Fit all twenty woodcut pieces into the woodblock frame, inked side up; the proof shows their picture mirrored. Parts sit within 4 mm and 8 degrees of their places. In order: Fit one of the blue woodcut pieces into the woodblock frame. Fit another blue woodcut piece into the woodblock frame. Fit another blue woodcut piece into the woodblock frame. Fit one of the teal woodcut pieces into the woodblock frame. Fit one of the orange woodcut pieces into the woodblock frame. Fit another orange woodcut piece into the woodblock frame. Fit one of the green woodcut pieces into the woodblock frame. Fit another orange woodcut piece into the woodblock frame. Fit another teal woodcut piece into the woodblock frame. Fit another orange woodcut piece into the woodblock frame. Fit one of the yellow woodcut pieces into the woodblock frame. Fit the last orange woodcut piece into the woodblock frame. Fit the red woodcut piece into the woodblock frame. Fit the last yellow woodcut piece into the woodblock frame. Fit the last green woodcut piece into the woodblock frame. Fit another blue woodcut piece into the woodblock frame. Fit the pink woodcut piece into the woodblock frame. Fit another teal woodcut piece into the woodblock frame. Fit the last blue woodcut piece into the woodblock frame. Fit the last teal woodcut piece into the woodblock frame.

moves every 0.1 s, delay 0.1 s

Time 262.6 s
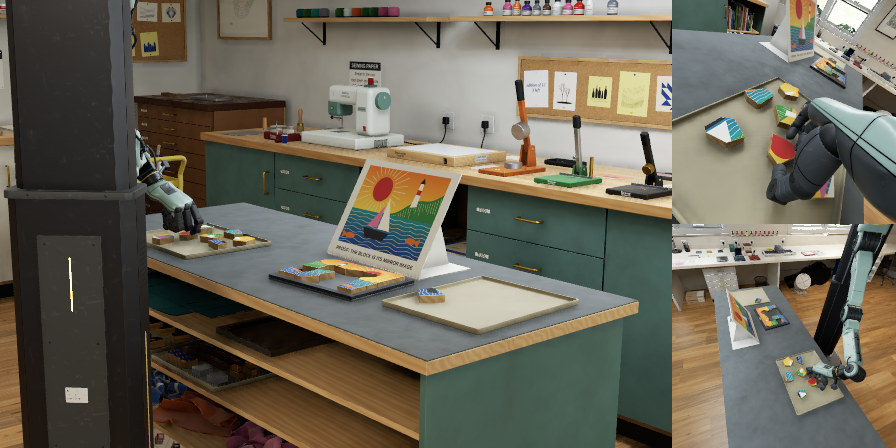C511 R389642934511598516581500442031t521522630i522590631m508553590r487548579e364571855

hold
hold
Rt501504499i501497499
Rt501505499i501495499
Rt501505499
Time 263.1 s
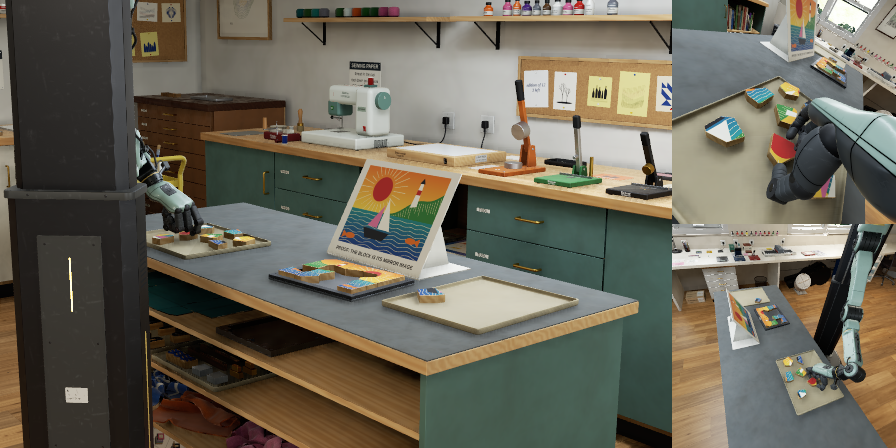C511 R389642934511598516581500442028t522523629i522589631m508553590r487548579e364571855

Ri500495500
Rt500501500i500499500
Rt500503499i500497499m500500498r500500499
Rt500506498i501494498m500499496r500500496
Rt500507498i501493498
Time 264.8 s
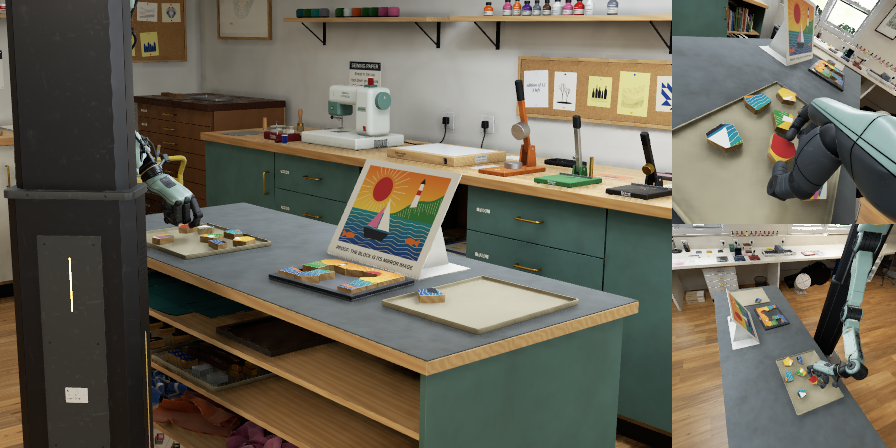C511 R390636933511598516581501442025t522526629i522586631m508553577r487550568e365572853

R519488481500494500500
R525492475500492499500
R530495471500490499500
R533497468500489499500
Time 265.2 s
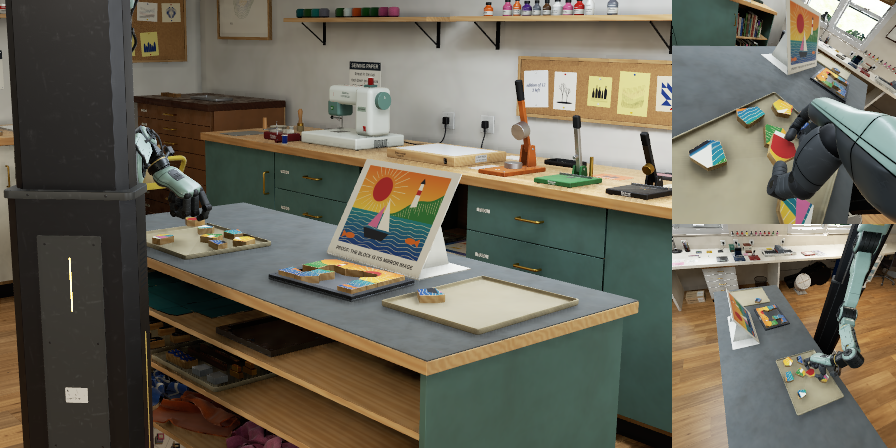C511 R397630926509598518586501449025t522526629i522586631m508554576r487551568e369582842

R536499465500487500500
R541500460499486500500
R545500456500485499500
R545500455500484499500
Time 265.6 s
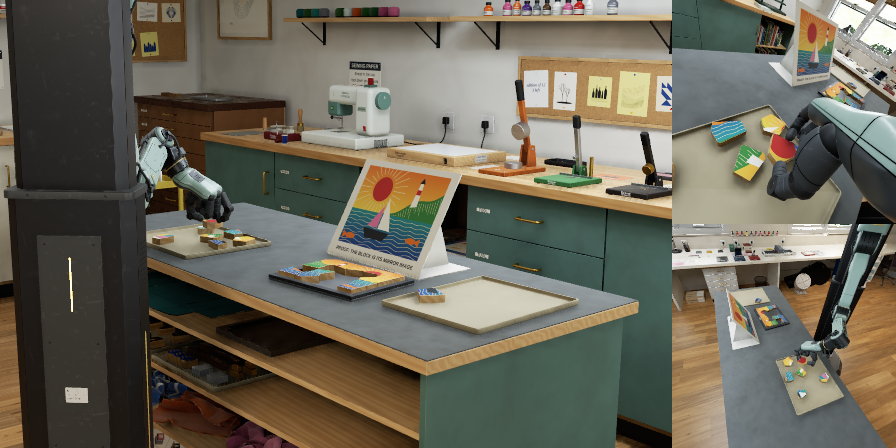C511 R413629911505598519594501467025t522526629i522586631m508554576r487551568e375593823

R545501454500484499500
R545501455500485499500
R543500457500485499500
R541500461500486499500
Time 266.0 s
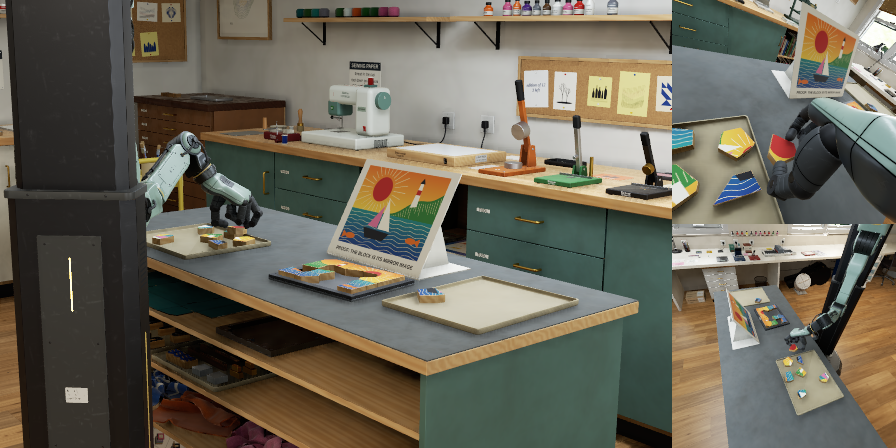C511 R433629891500598519600501491025t522526629i522586631m508554576r487551568e378600800

R538501463500487499500
R536500464501488499500
R535500465501489499500
R535500466500489499500
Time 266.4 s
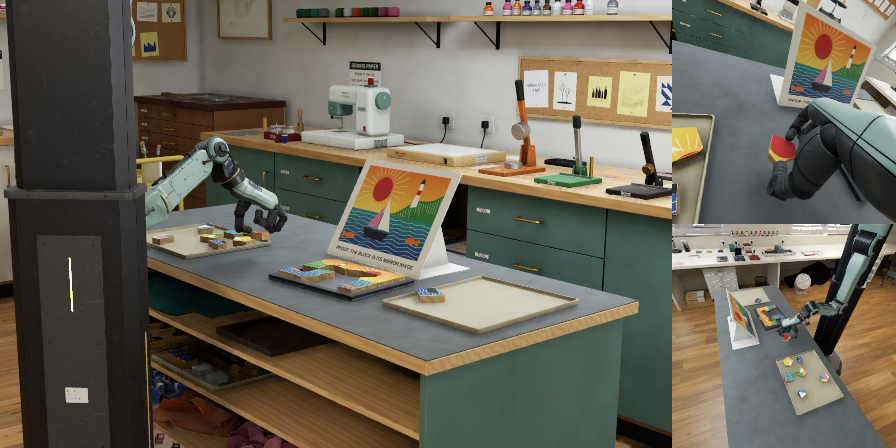C511 R450629875496598520599501513025t522526629i522586631m508554576r487551568e376601788

R535501466500488499500
R535500466500488499500
R536500466500488499500
R536500465499488499500
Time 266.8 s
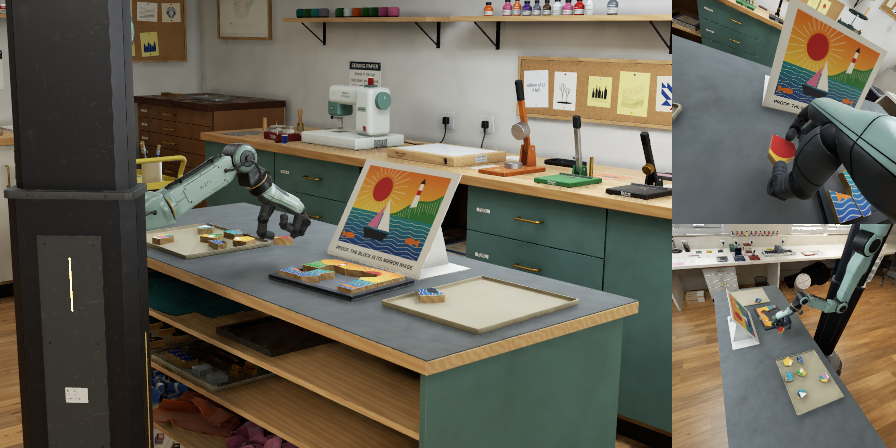C511 R466629860493598519595501531025t522526629i522586631m508554576r487551568e377601786

R537500464499488499500
R539500462500487499500
R541500460500486500500
R543500457499485500500
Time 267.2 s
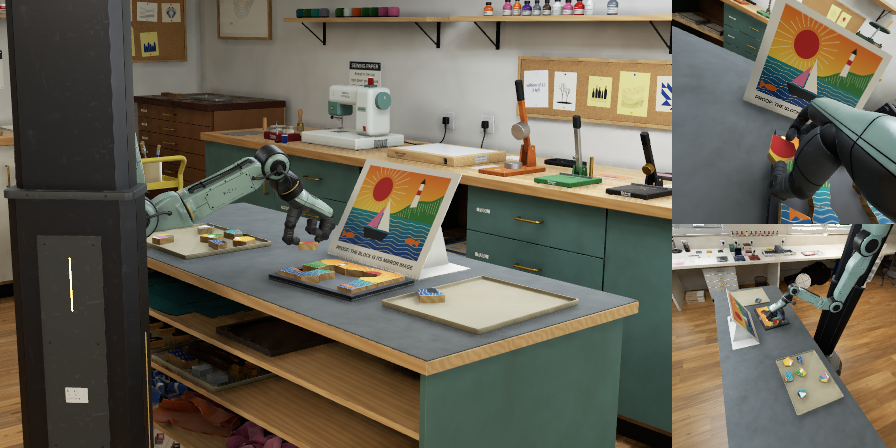C511 R483629844490598518587500549025t522526629i522586631m508554576r487551568e387600788

R545500456499485499500
R545502456499485499500
R543505458499485500500
R536509465499488500500
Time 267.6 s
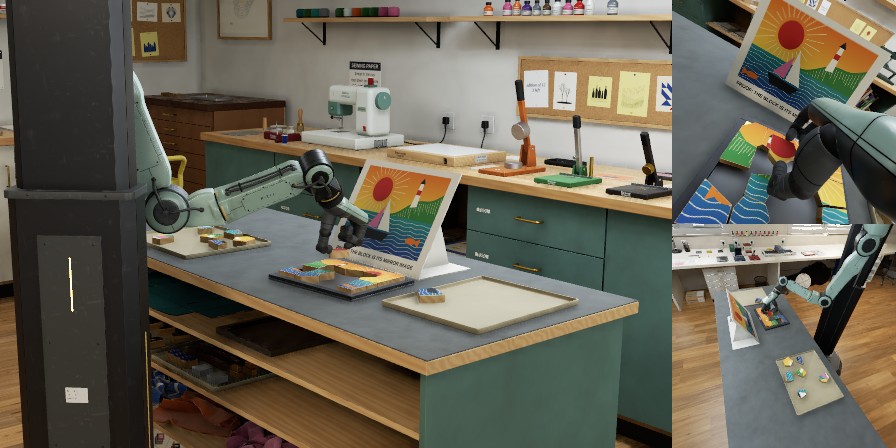C511 R502630825486598514573500568025t522526629i522586631m508554576r487551568e408595785

R527511474500491499500
R517510483500494499500
R509507490499497499500
R503504496
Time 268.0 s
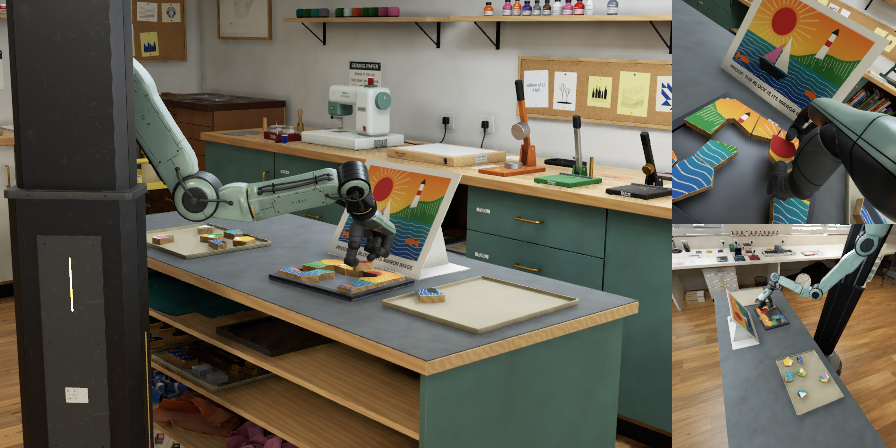C511 R515635813484598513562500579025t522526629i522586631m508554576r487551568e423588781

hold
hold
R500500500500500500500
hold
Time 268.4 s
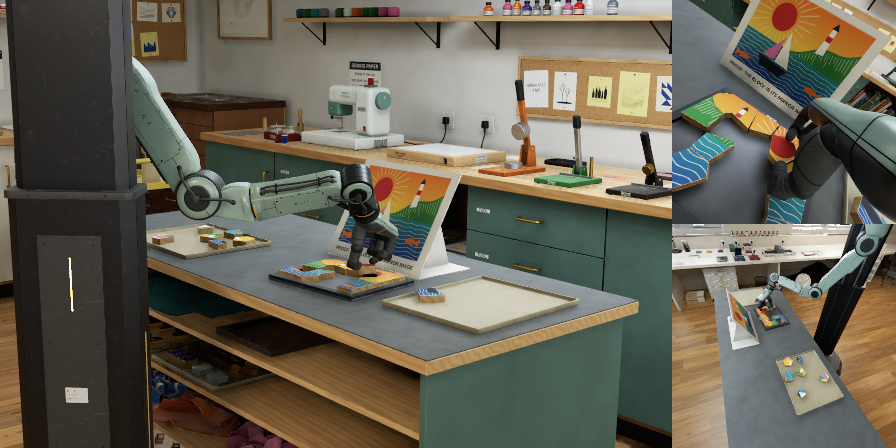C511 R516636811485598512561500579025t522526629i522586631m508554576r487551568e424587781

hold
hold
R500500500502499503500
R500501500504499505500
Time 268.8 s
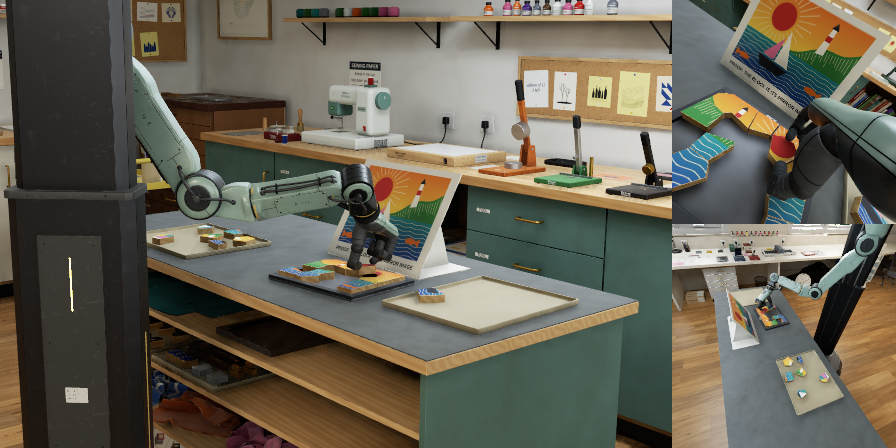C511 R516636811484598512561500579025t522526629i522586631m508554576r487551568e424587781

R501501500504500506500
R500501499504500506500
hold
hold
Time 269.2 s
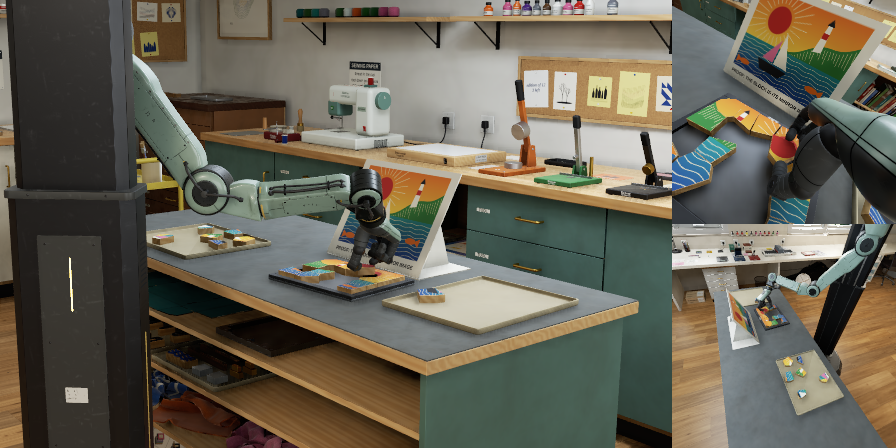C511 R516636811475595518560501580025t522526629i522586631m508554576r487551568e429584779

hold
hold
hold
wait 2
R500500500
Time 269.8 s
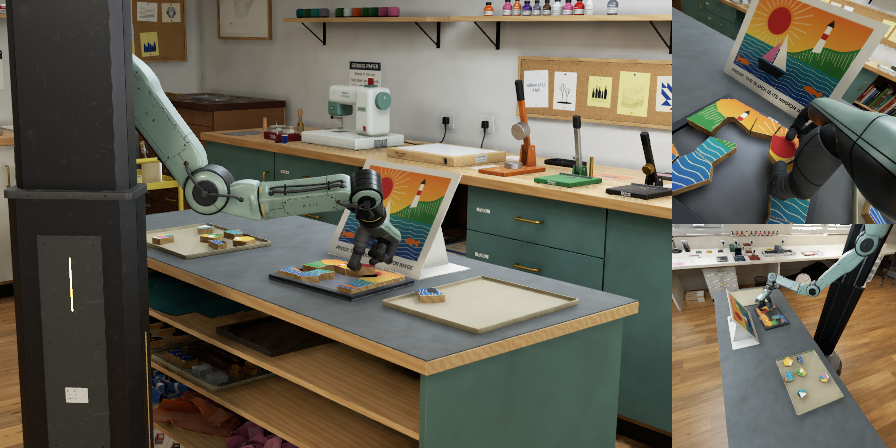C511 R515636811475595518560501580025t522526629i522586631m508554576r487551568e429584779

R500501500501500501500
R500503500
R500504500
R500504501
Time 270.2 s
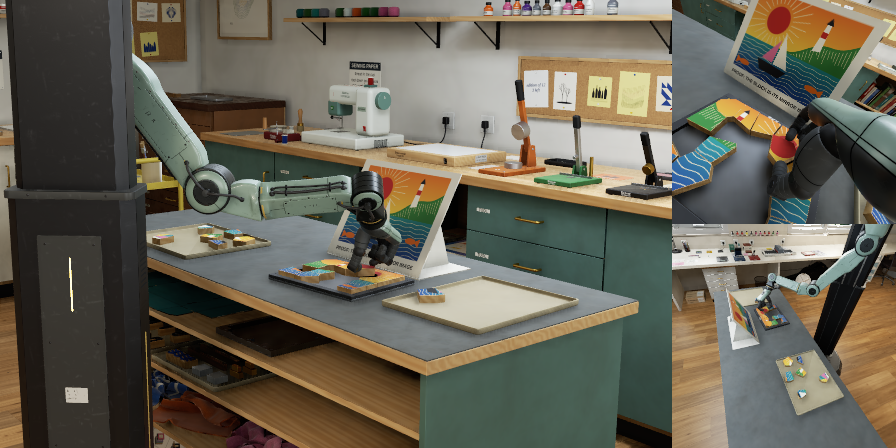C511 R516637811475595519560501580025t522526629i522586631m508554576r487551568e430584779

R500504501
R499504500
R499505500
R500505500
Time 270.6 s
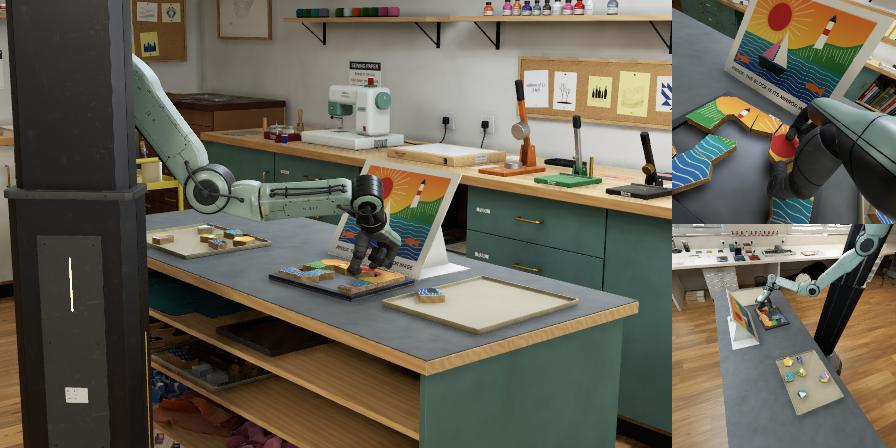C511 R515639812475595519560501580025t522526629i522586631m508554576r487551568e430584779

R500503500
R501502499
R503501498
R505500498t499508497
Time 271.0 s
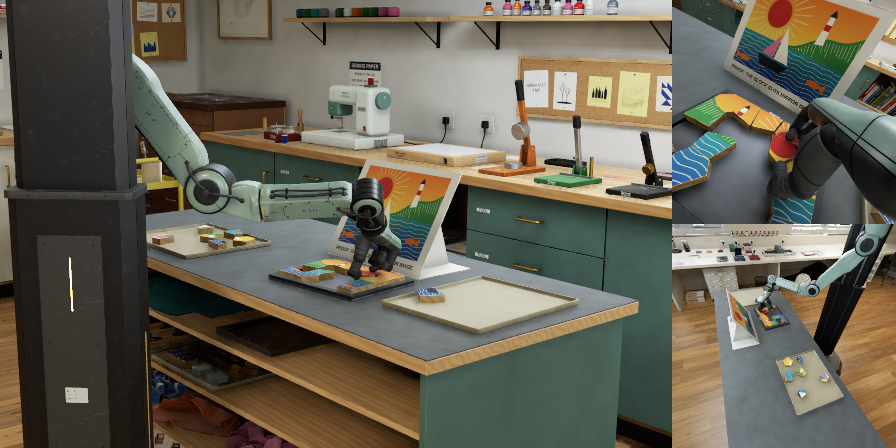C511 R516641811475595519560501580025t522526629i522586631m508554576r487551568e430583779

R504500499
hold
hold
hold
Rt500504499i501496499
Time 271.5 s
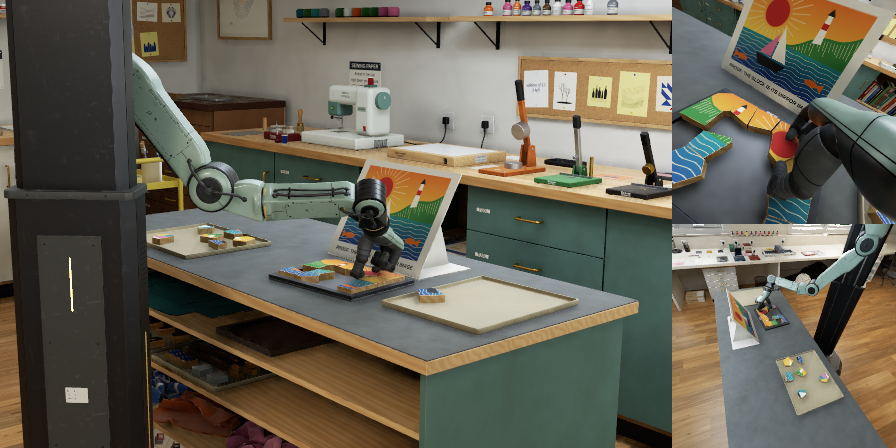C511 R517641811475595519560501580025t522526629i522586631m508554576r487551568e432582779

Rt501500500i500499500
Rt500499500i500501500
hold
Rt499498500i500502500
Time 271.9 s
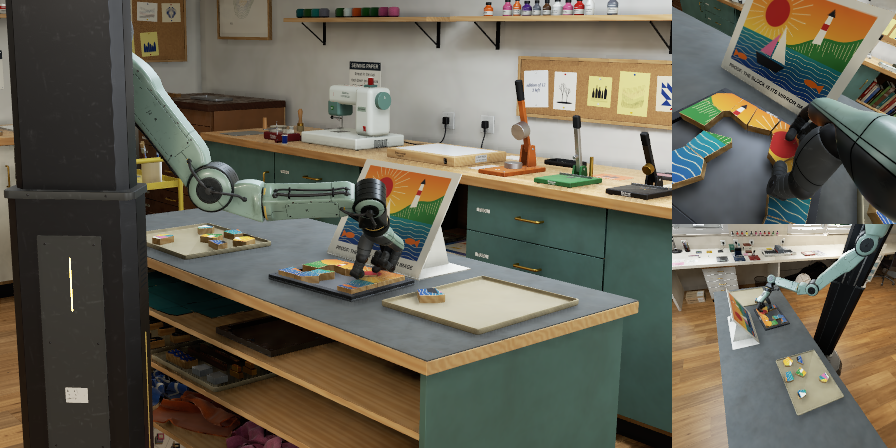C511 R517641811475595519560501580025t523525629i522586631m508554576r487551568e432582779

Rt499497500i499503500m500499506r500498505
Rt500498500m500500507r500497508
Ri500502500m500500507r500497508
R500498500m500499506r500499506
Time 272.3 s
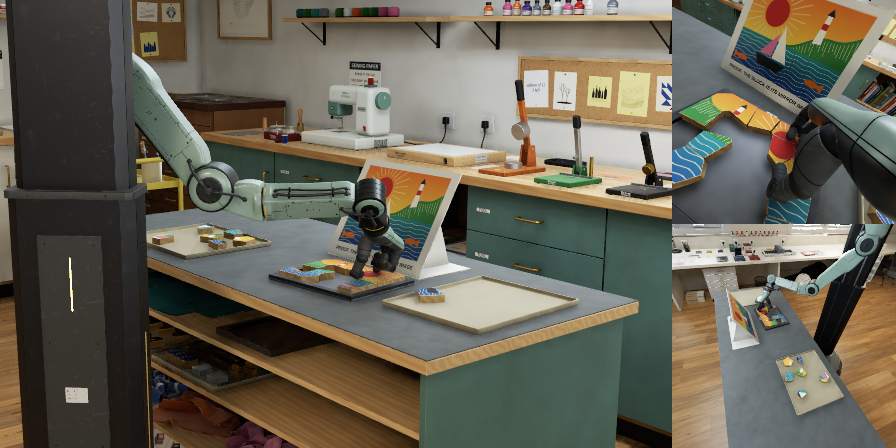C511 R517641811475595519560501580029t522523629i522589631m508553582r487549574e432582779

R500494500
R500491500m500499504
R500490500m500500503r500500502
R500492500
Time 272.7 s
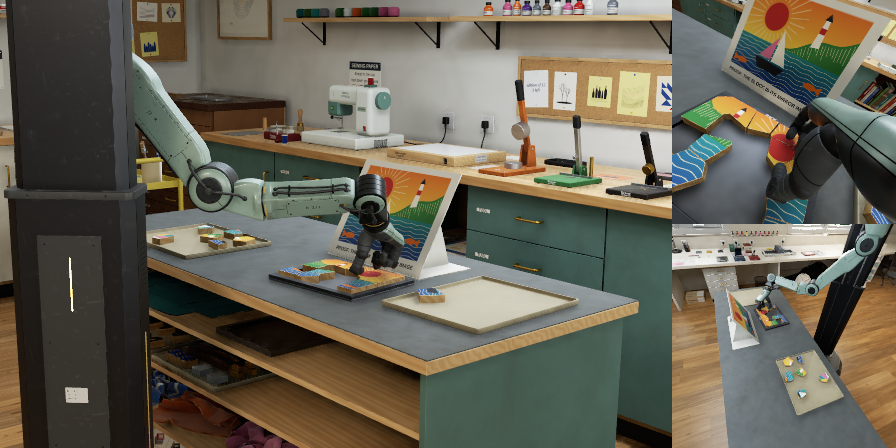C511 R517638811475595519560501580029t522523629i522590631m508552587r487548578e431582779

hold
R499499500m500500501
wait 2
R497492504500501500500t499498503i499502503
R492485509500503500500
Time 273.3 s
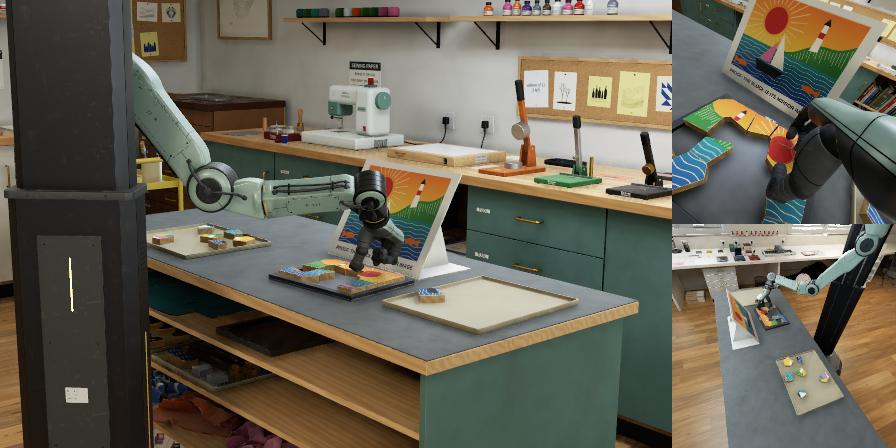C511 R517636811475595519560501580029t522523629i522590631m508552590r487548579e431583779

R485484518499506499500
R477488526498509498500
R471493533498512498500
R467496538498513498500
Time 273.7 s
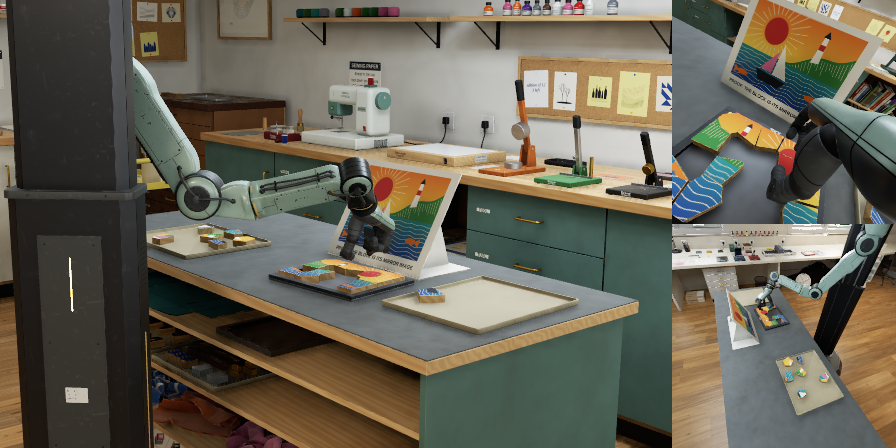C511 R511630818478596519567501574032t521521632i521592634m508552590r487548579e422589782

R464498543497514498500
R462500546497516498500
R461500546497516498500
R463500544497515498500
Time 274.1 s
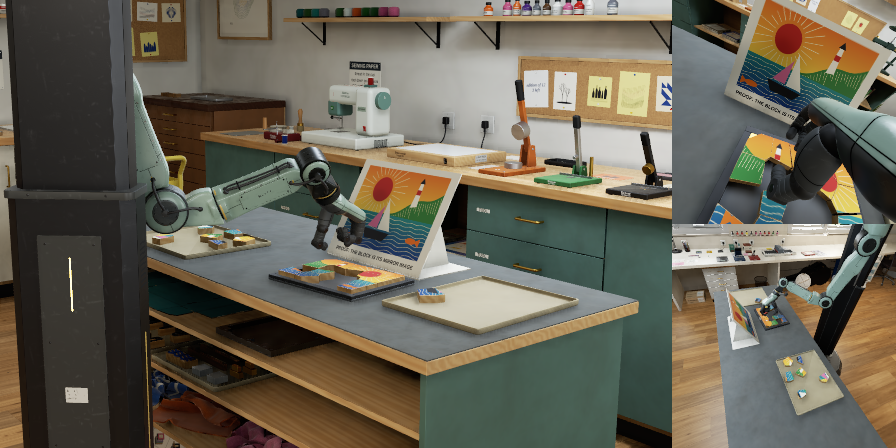C511 R496629836486597519582501557032t521521632i521592634m508552590r487548579e401597788

R465500541497514498500
R467500539497513498500
R469500538497512499500
R470500537498512499500
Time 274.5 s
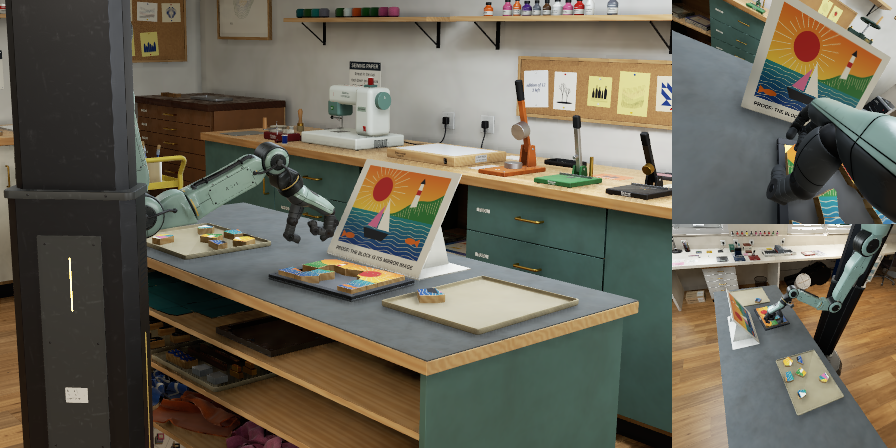C511 R480629855493598516593500537032t521521632i521592634m508552590r487548579e386600790

R470500537498512499500
R469500537497512500500
R468500539497513500500
R468500540497514500500
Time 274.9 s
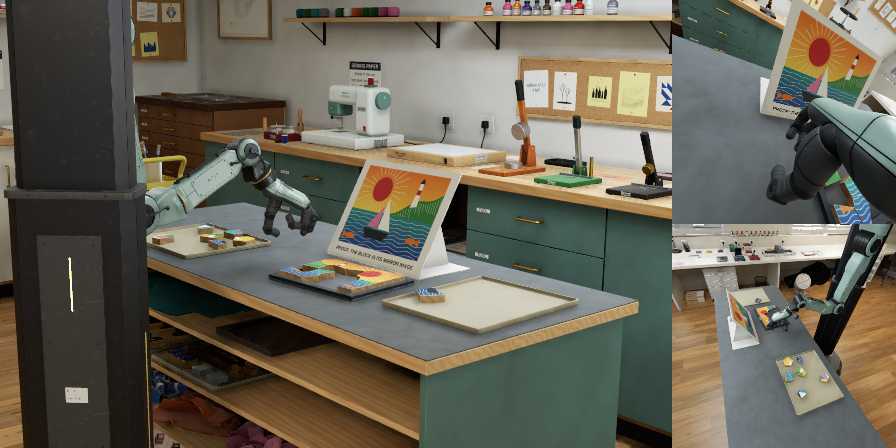C511 R467629871498599512598500519032t521521632i521592634m508552590r487548579e383600794

R466500542496514501500
R464500545496515501500
R462502547496515501500
R462505548496516501500
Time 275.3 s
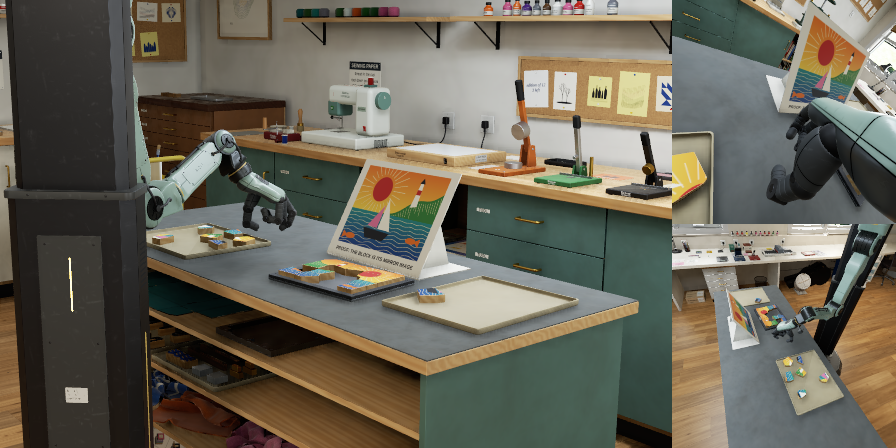C511 R451629889501600507600500496032t521521632i521592634m508552590r487548579e384597807

R466509544496514501500
R472512535497511502500
R480513524498508502500
R487512515499505501500
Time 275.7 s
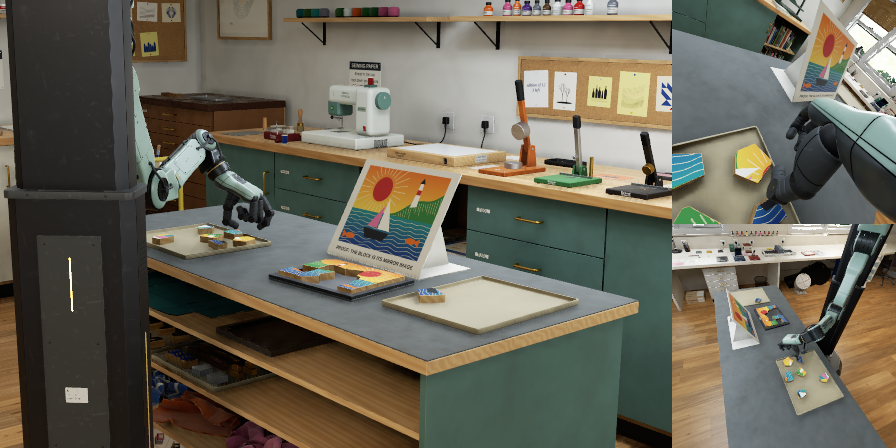C511 R436633907501600501597499475032t521521632i521592634m508552590r487548579e384590827

R494508508500503501500
R498503503500501501500
hold
hold
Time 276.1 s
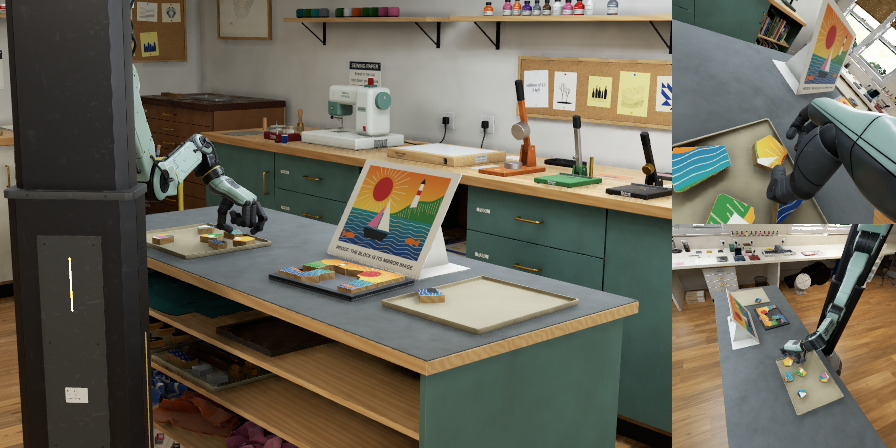C511 R432636911500600500595500469032t521521632i521592634m508552590r487548579e383587833

hold
hold
hold
R500505500
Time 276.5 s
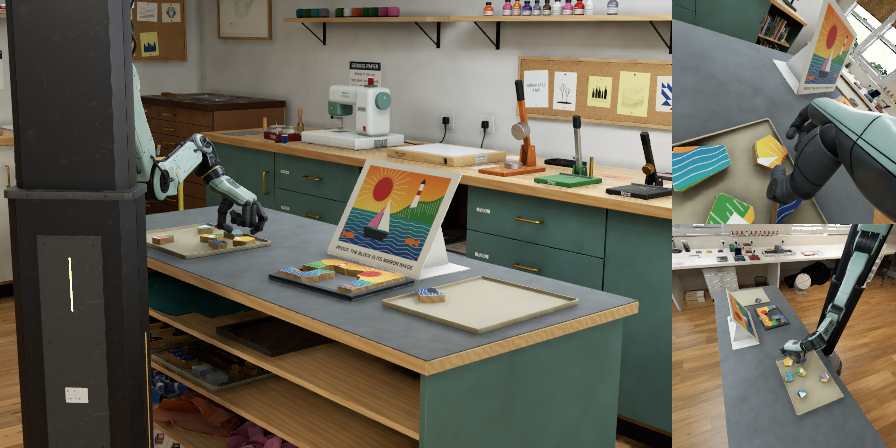C511 R432636911500600500595500470032t521521632i521592634m508552590r487548579e384587833

R500510500
R500511500
R500509500
R500507500
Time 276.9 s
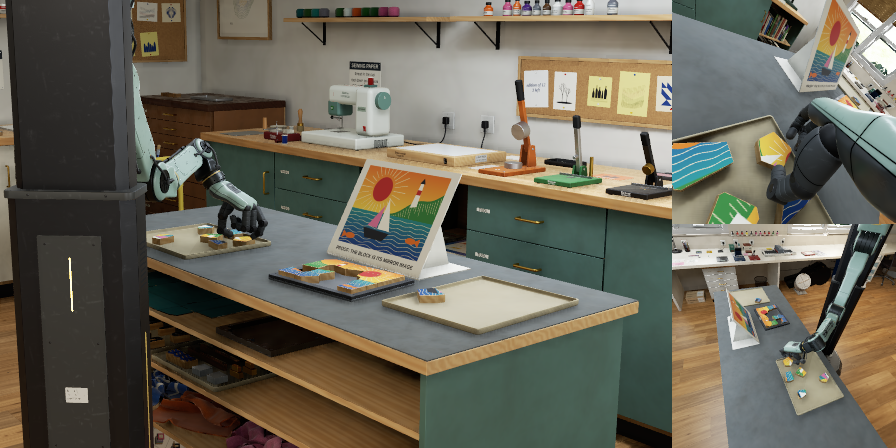C511 R432640911500600500595500470032t521521632i521592634m508552590r487548579e383587833

R500505500
hold
hold
hold
Rt501504497i501497497
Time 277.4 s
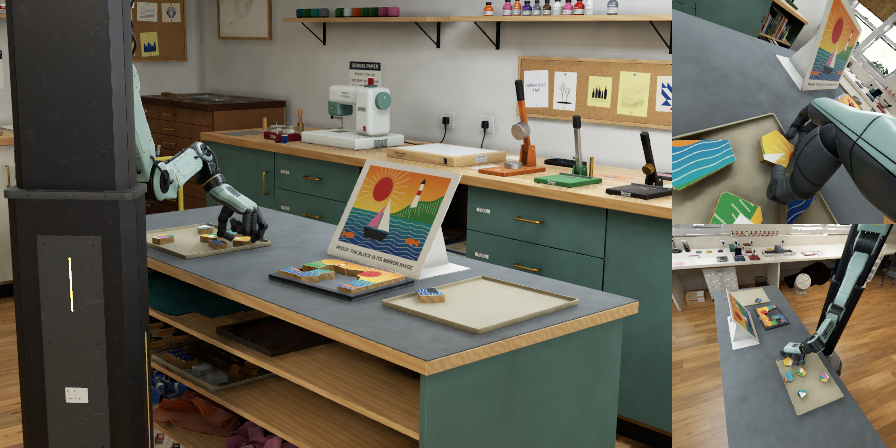C511 R433642911500600500595500470032t521521632i521592634m508552590r487548579e383588833

Rt501505497i501495497
hold
Ri500497499
Rt500501499i501495499
Ri501495500
Rt499499501i500498500
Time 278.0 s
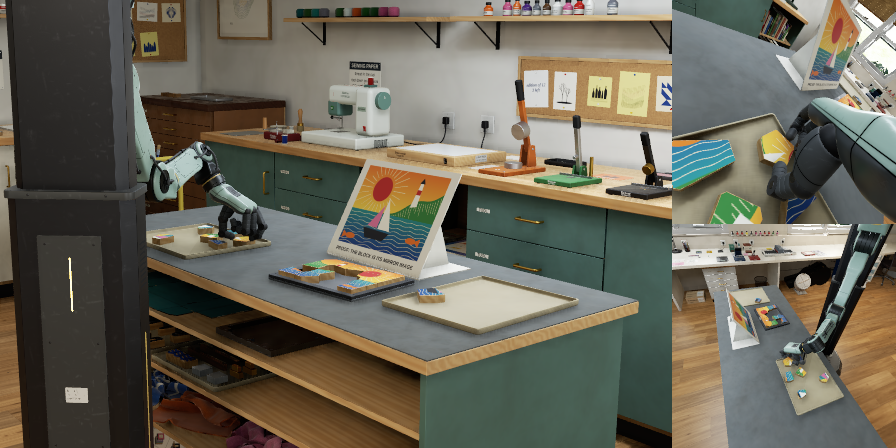C511 R433642911500600500595500470025t522525629i522586630m508552590r487548579e383588833

Rt499503500i500496498m500500497r500501498
Rt500506499i501494497m500499496r500500496
hold
Rt501509497i501491498m500500496r500500497
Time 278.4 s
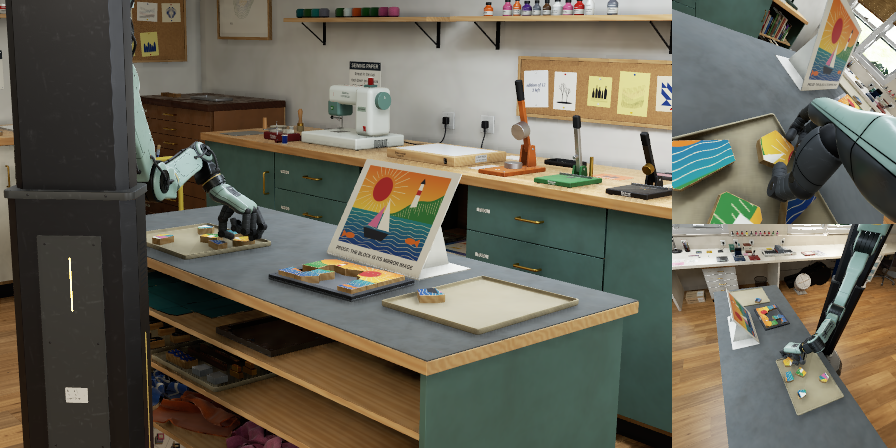C511 R433642911500600500595500470025t521524630i522585630m508552587r487549577e383588833

Rm500500496r500500497
Rm500500496r500500497
Rm500500496r500501497
Rt501508497m500500496r500501497
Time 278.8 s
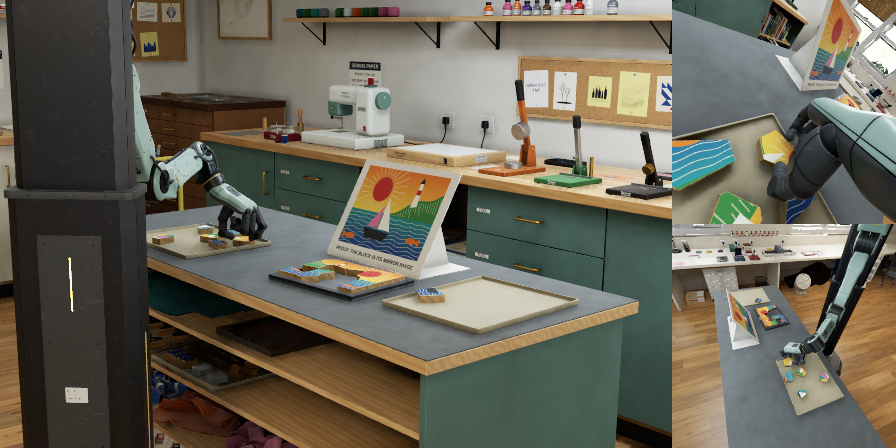C511 R433642911500600500595500470025t522525630i522585631m508552582r487548573e383588833

R500499500
R500496500m500501497r500501497
R500490500
R500484500
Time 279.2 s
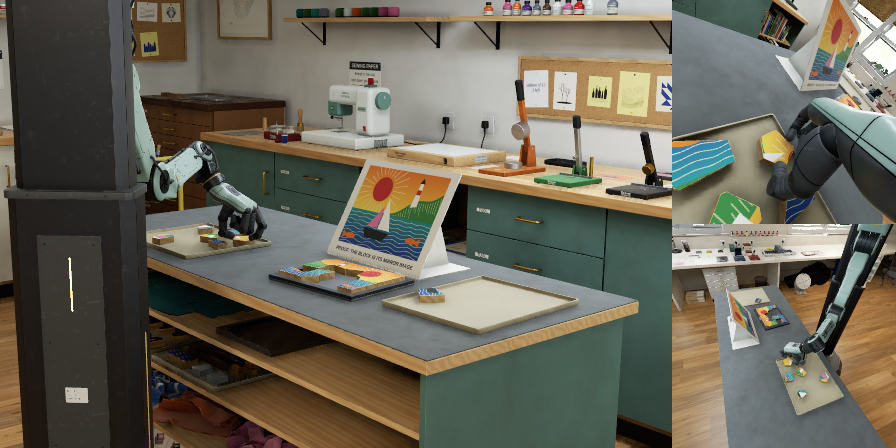C511 R432641911500600500595500470024t522525629i522586631m508552578r487550570e383588833

R502482497500498500500m500501498r500501498
R505482493500497500500
R511485486500494500500
R518488478500489500500
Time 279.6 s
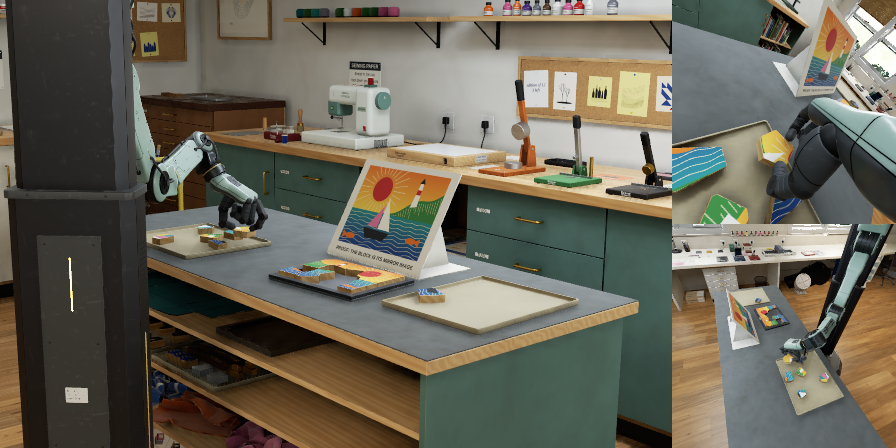C511 R434634910500600500596500472025t523525629i522586631m508554576r487551567e384588831

R526492467500484500500
R534494457500480500500
R538497451500478500500
R539499451500477500500
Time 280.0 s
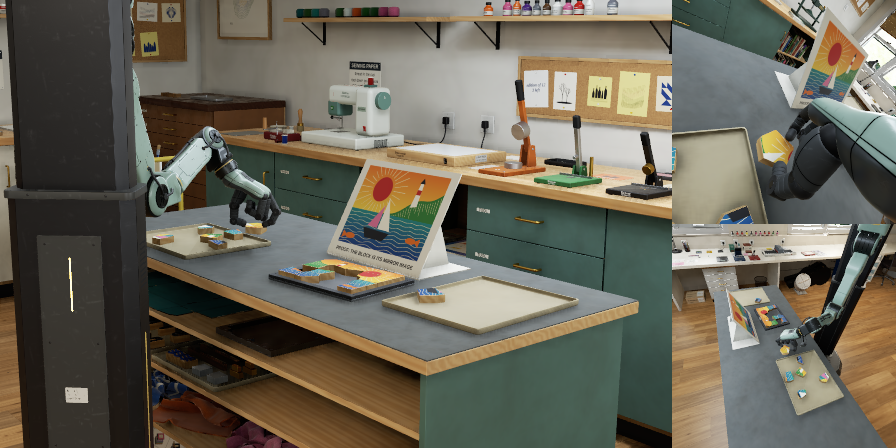C511 R445629896499600500600501495025t523525629i522586631m508554575r487551567e385595816

R537500454500478499500
R533501458500480499500
R531501460500481499500
R532500460500481499500
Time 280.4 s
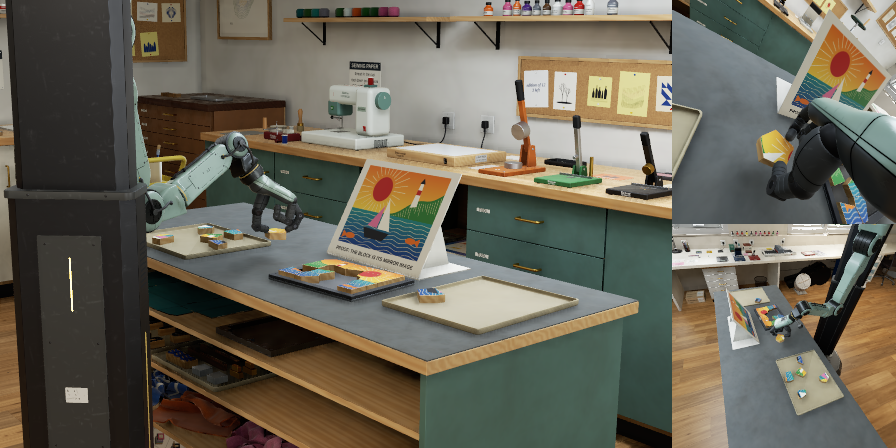C511 R461629876499600500596501528025t523525629i522586631m508554575r487551567e385599799

R532500460500481499500
R532500460500481499500
R531500460500482499500
R532500460500482500500
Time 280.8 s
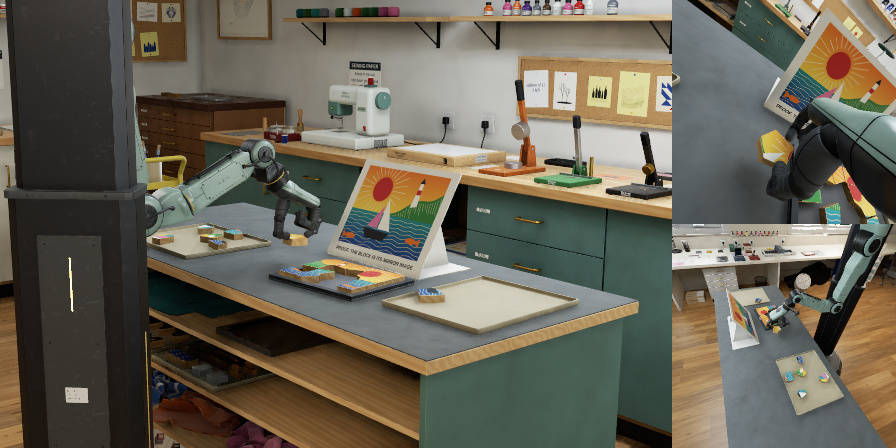C511 R476629859500600500583500555025t523525629i522586631m508554575r487551567e386600792

R533500459500481500500
R535500456500479499500
R537502453499478500500
R539504452499477500500
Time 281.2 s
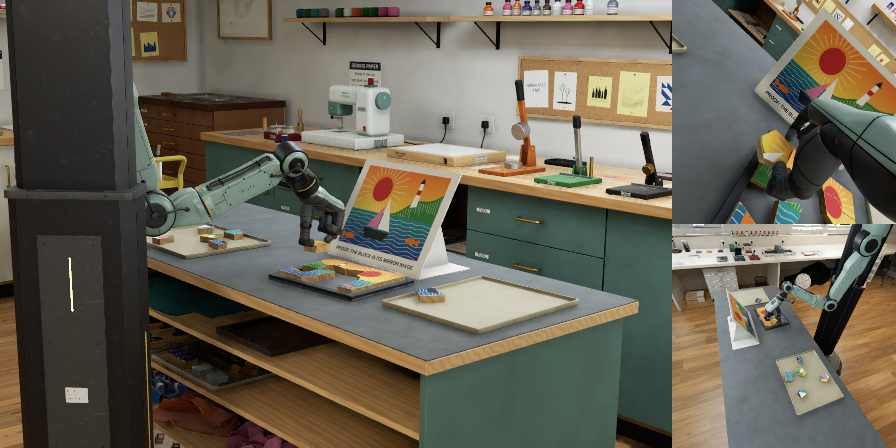C511 R490629841500600501563499578025t523525629i522586631m508554575r487551567e397598790

R535506457500479500500
R528509465500483500500
R519510476499489499500
R511509485499493499500
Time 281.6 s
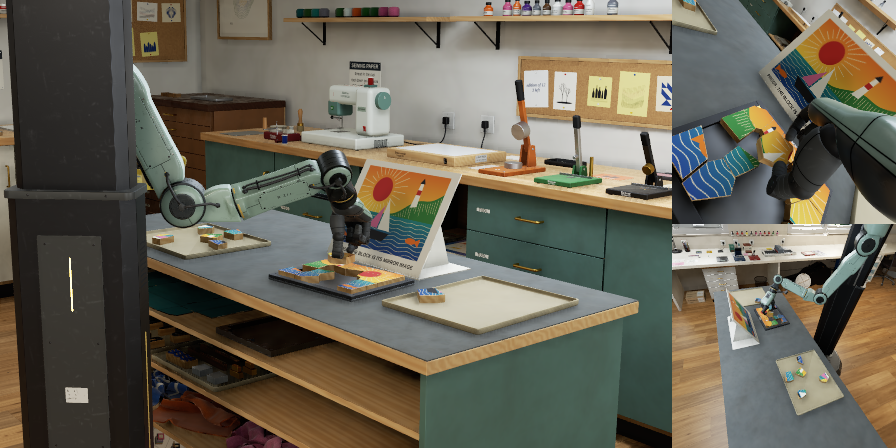C511 R506632822500600501536499593025t523525629i522586631m508554575r487551567e416592786

R505505493
hold
R501500500499500500500
R500500500
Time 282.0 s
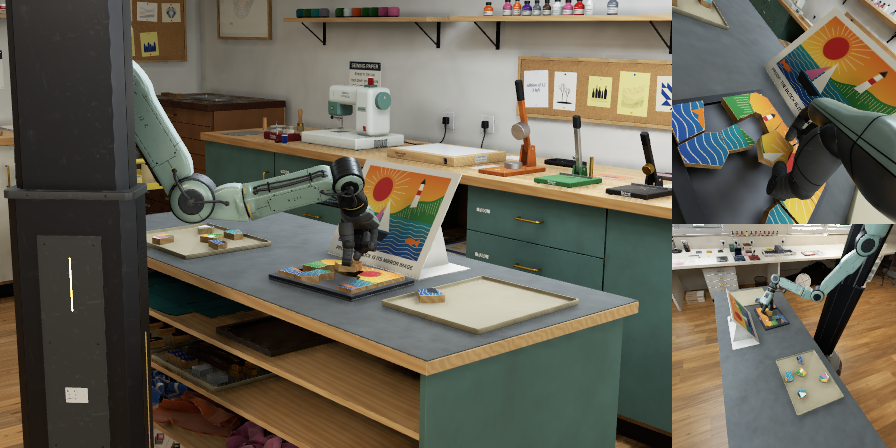C511 R509635818500600500530500595025t523525629i522586631m508554575r487551567e420590784

hold
hold
hold
R500500500501499500500
R500502499501498500500t500507498i502490496r500501500
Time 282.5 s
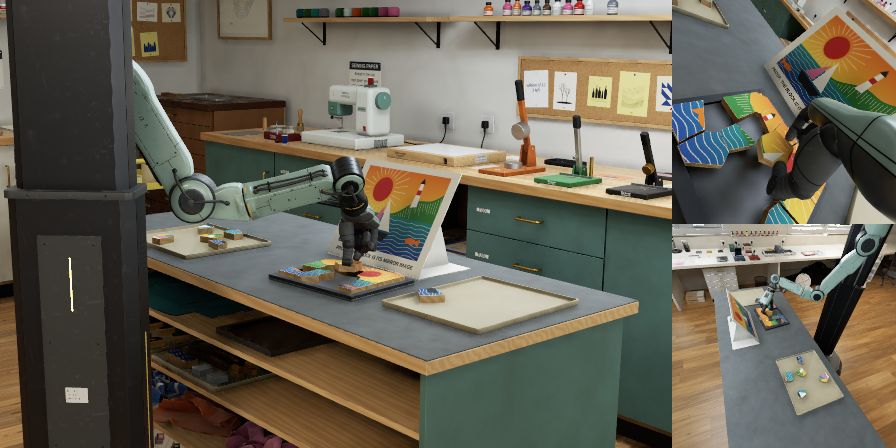C511 R509635818500600500530500596025t523525629i522586631m508554575r487551567e420590784

R500503499501498499500
R500504499
R499504500
R499504500
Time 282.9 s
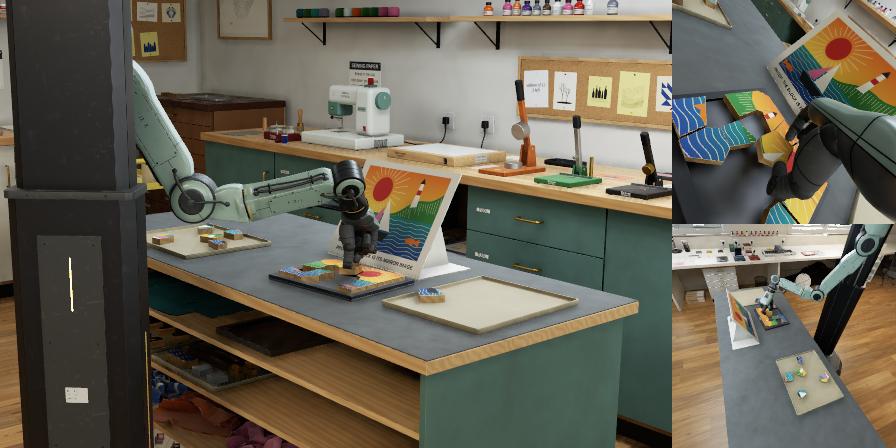C511 R509637817501600501528499596025t523525630i522586631m508554575r487552567e420590784

R500504500
R500505500
R500505500
R500504500
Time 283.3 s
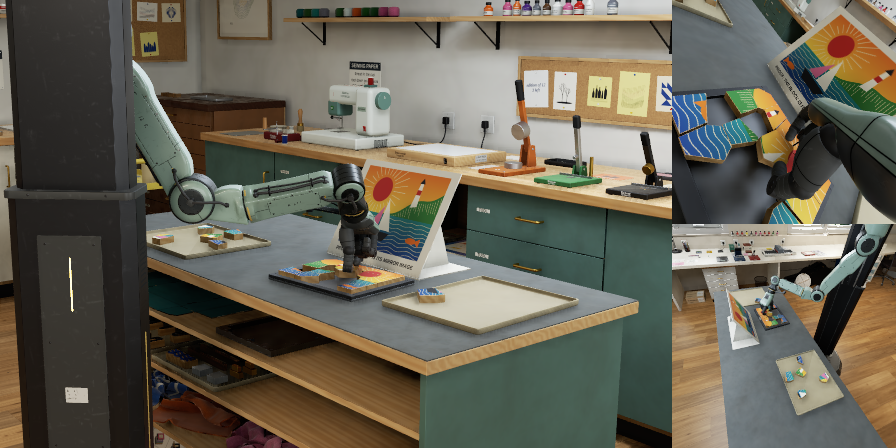C511 R509639817501600501528499596025t523525630i522586631m508554575r487552567e420590784

R500503501
R501502502500499500500
R502501503
R502500502500499500500
